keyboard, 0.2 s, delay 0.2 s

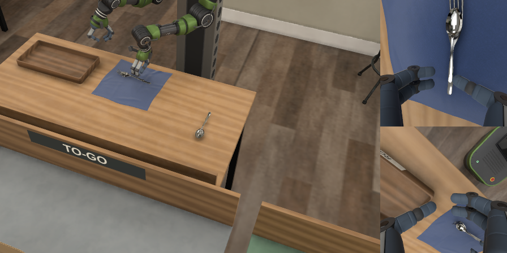R -407 1235 1743, 0 100 0, 90 0 44, 22, tips 0 -20 129, 12 19 130, -12 19 130. L -204 1304 1567, -24 93 -26, 41 34 84, 27, tips 0 23 129, 12 -21 131, -12 -22 131. Base. Camera 1347, 3 73 68, 100 -4 0

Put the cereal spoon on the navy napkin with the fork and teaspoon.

R> x1 L> d11 r7 s35 k4 e7 j1
